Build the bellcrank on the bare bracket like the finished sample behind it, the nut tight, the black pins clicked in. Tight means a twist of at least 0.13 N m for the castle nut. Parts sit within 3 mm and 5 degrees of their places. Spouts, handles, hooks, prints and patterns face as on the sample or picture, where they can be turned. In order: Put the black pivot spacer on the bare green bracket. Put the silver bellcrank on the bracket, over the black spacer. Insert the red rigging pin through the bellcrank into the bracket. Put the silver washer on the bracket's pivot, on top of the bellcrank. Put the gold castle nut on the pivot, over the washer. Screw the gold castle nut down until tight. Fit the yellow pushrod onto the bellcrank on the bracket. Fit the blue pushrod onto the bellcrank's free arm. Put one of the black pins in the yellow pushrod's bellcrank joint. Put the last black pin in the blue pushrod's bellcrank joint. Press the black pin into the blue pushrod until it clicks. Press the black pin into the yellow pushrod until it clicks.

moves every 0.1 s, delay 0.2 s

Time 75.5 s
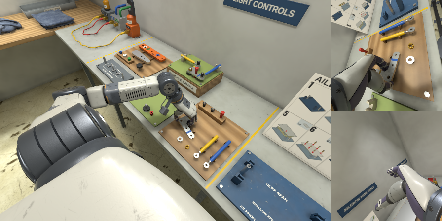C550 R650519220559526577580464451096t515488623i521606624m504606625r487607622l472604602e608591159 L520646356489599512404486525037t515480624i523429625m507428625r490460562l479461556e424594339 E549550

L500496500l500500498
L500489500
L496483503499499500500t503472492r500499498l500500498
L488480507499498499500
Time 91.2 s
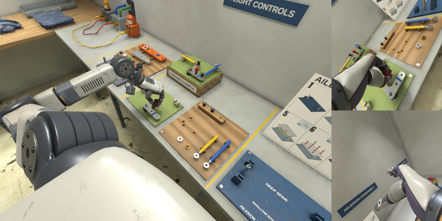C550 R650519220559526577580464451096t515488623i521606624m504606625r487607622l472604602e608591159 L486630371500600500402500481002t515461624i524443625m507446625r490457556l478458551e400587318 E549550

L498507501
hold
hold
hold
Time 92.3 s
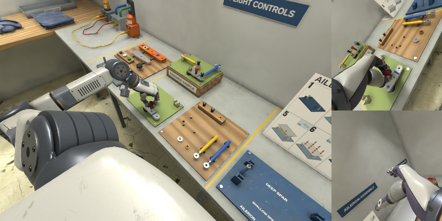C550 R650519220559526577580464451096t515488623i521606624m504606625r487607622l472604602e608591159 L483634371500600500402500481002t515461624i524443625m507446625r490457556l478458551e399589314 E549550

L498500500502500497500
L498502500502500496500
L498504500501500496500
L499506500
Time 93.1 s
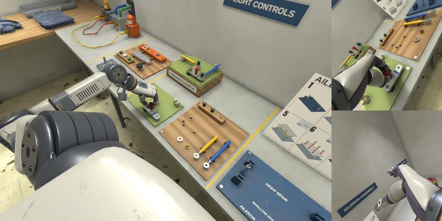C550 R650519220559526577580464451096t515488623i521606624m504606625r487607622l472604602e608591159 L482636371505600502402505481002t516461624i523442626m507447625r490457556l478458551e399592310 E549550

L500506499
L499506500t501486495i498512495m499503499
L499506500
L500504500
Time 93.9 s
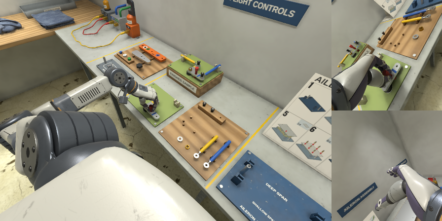C550 R650519220559526577580464451096t515488623i521606624m504606625r487607622l472604602e608591159 L482640371505600502402505481001t515461624i524443625m506446625r490457556l478458551e399593310 E549550

Lt501494498i499506498m500501499
L500499500t500499500i500501500m499501500
Lt500501500i500499500m499499500
L500498500t500503500i500496500m500496500
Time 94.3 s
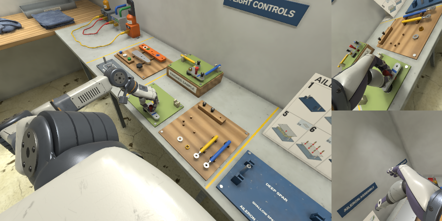C550 R650519220559526577580464451096t515488623i521606624m504606625r487607622l472604602e608591159 L482640371505600502402505481002t514462624i524443626m506446625r490457556l478458551e399593310 E549550

L500498500t500508500i500492500m500490500r500501501l500501501
L500498500t500515500i499485499m501482500r500501502
L500496500t501512500i499490499m501487500r500502506l501502505
L500491500i499495500r500501504l501501503
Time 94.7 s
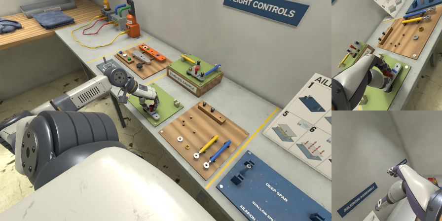C550 R650519220559526577580464451096t515488623i521606624m504606625r487607622l472604602e608591159 L482639371505600502402505481014t514467624i524437626m505439625r490458556l478459551e399593310 E549550

L502486500m500499500r500501507l501501506
L506480502i500501500e499491509
L510478504r500501504l500501504
L512483504r500500502l500500502
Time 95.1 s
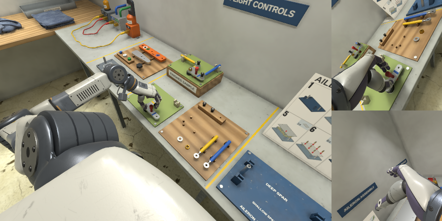C550 R650519220559526577580464451096t515488623i521606624m504606625r487607622l472604602e608591159 L483635371505600502402505481033t515477624i523429626m506429625r490459563l479460557e399592310 E549550

L510490503
L505496502
hold
hold
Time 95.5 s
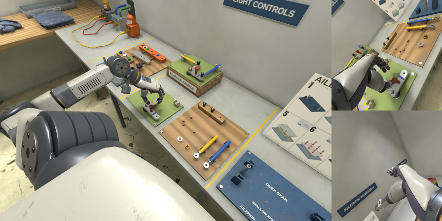C550 R650519220559526577580464451096t515488623i521606624m504606625r487607622l472604602e608591159 L487629373505600502402505481033t515477624i523430625m506429625r490459566l478461559e400589315 E549550

hold
Lt500502500i500496501m500503499
Lt499511502i498486503m499515490
Lt500524501i496474501m499526471
Lt500530499i495471498m500522459
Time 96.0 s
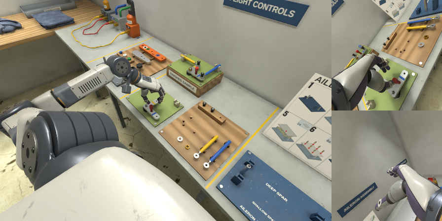C550 R650519220559526577580464451096t515488623i521606624m504606625r487607622l472604602e608591159 L487629373505600502402505481033t515477624i523429625m506430625r490459566l478461560e400589316 E549550

Lt501525497i494479496m501512462
Lm501500479
Lm501500491
Lm500500497
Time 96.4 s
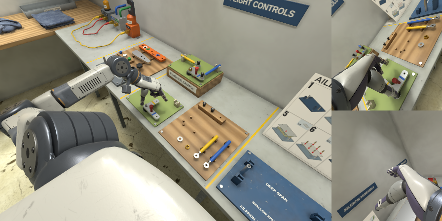C550 R650519220559526577580464451096t515488623i521606624m504606625r487607622l472604602e608591159 L487629373505600502402505481068t515509624i517396625m506456580r490459566l478461560e400589316 E549550

Lm500501498
Le503508497
Le508519494
Le513526493
Le515528493
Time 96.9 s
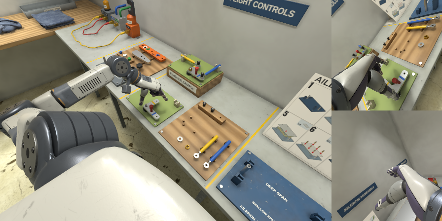C550 R650519220559526577580464451096t515488623i521606624m504606625r487607622l472604602e608591159 L487629373505600502402505481072t515512623i516395624m506456575r490459566l478461560e400590315 E549550

Lt499498501i499502501e516527493
L504493501500498500500t499488501i499512501e513517500
L511484503500496500500t500488501e509504510
L525479508499493501500t500487501i500513496e510493524
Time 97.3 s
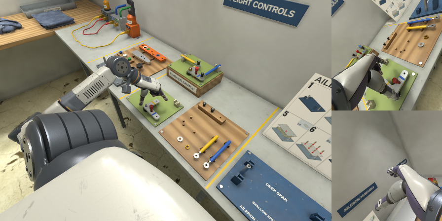C550 R650519220559526577580464451096t515488623i521606624m504606625r487607622l472604602e608591159 L487629373505600502402505481072t515512623i516395624m506456574r490459566l478461560e406601313 E549550

L540479514499489501500i500512488e515486537
L551485518499486501500t500496498i501513483e521484544
L556493519499486501500t500494493i501511486e527485544
L557500519500486500500t500490486i501509493e535491540
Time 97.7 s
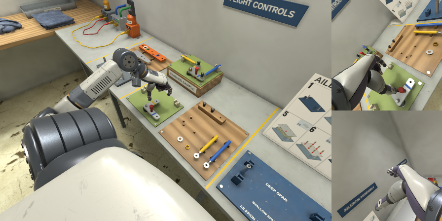C550 R650519220559526577580464451096t515488623i521606624m504606625r487607622l472604602e608591159 L494623375504600501403505474050t515498625i515411623m506456574r490459566l478461560e411600321 E549550

L556506520500485500500t501489483i501503498e544502533
L554514519500485500500t501490487i500503500e551516523
L553521518499485500500t500497498i500501500
L549531515499486501500i500505499m500500499r500500499l501500499
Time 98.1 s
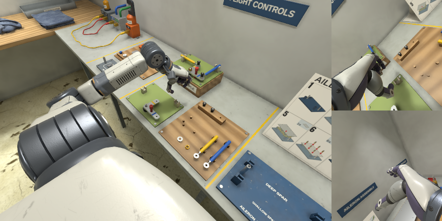C550 R650519220559526577580464451096t515488623i521606624m504606625r487607622l472604602e608591159 L515620382502600501410503456033t516489616i516426608m506456574r490459566l478461560e425596337 E549550

L543540513500486501500t500496499i500501500m500501500r500501500l501500500
L531544509500487501500i500503499m500500499r500500499
L520544505500489500500t501492495i501505498m500500497r500500497l500500498
L509537502500493500500t501500499i500499501m500499500r500500501l500500501
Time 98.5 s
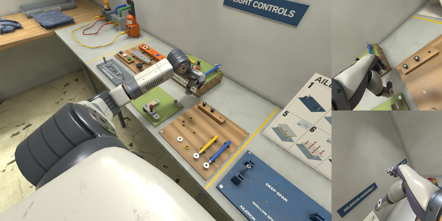C550 R650519220559526577580464451096t515488623i521606624m504606625r487607622l472604602e608591159 L535630389501600500421500438026t516483610i517429607m506456574r490459566l479461559e446605341 E549550

L503528500m500500501r500500501l500500501
L501515500501499500500t500502501
L500507500m500500502
Lt500499500m500500501
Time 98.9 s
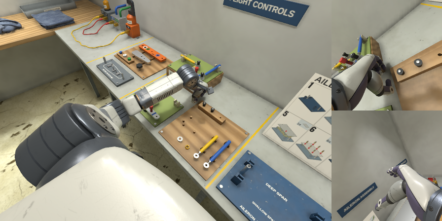C550 R650519220559526577580464451096t515488623i521606624m504606625r487607622l472604602e608591159 L543646391500600500430500429021t517478606i517430608m506456573r490460566l479461559e453611337 E549550

hold
L500500500
L500497500
L500490500
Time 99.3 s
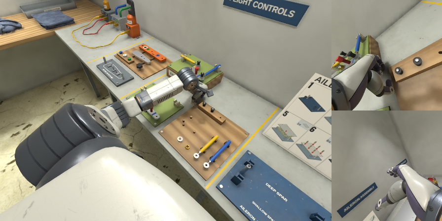C550 R650519220559526577580464451096t515488623i521606624m504606625r487607622l472604602e608591159 L543648391500600500430501428021t517478606i517428608m506456575r490460566l479461560e453612337 E549550

L499483498500501500500
L496479491500507500500
L492480483499513500500
L488484475499517500500
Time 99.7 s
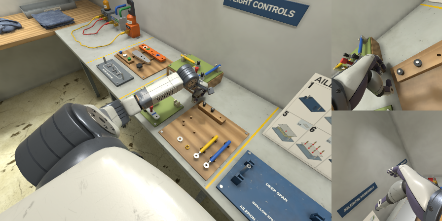C550 R650519220559526577580464451096t515488623i521606624m504606625r487607622l472604602e608591159 L543645391500600500430500429021t517478606i517428608m506456575r490460566l479461560e452611337 E549550

L485489470499519500500
L484493468500520500500
L484494468500521500500
L484496467500521500500
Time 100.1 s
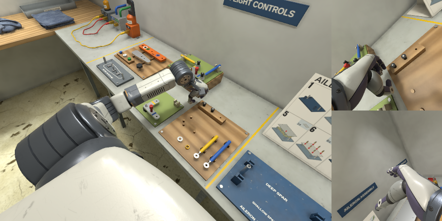C550 R650519220559526577580464451096t515488623i521606624m504606625r487607622l472604602e608591159 L538638380500600500415500448021t517478606i517428608m506456575r490460566l479461560e443607338 E549550

L485497467499521500500
L484499466499520500500
L484500467499520500500
L484501468499520500500
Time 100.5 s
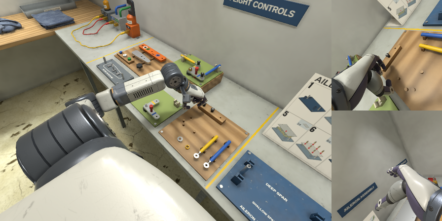C550 R650519220559526577580464451096t515488623i521606624m504606625r487607622l472604602e608591159 L531636367500600500403500475021t517478606i517428608m506456575r490460566l479461560e432602338 E549550

L485502467499521500500
L485503467500521500500
L485505468500521500500
L484507469499520500500
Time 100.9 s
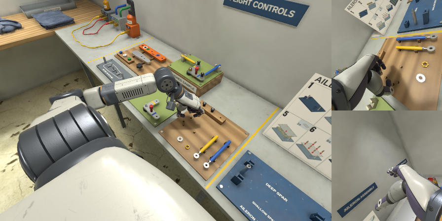C550 R650519220559526577580464451096t515488623i521606624m504606625r487607622l472604602e608591159 L525637354500600500400500504021t517478606i517428608m506456575r490460566l479461560e423596336 E549550

L485510469499520500500e489495494
L487512472500518500500
L490515477500514500500
L493517486499508501500
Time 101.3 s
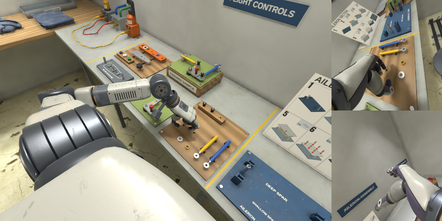C550 R650519220559526577580464451096t515488623i521606624m504606625r487607622l472604602e608591159 L519639343500600500404500528021t517478606i517428608m506456575r490460566l479461560e417591335 E549550

L497516494
hold
L500503500500500500500
hold
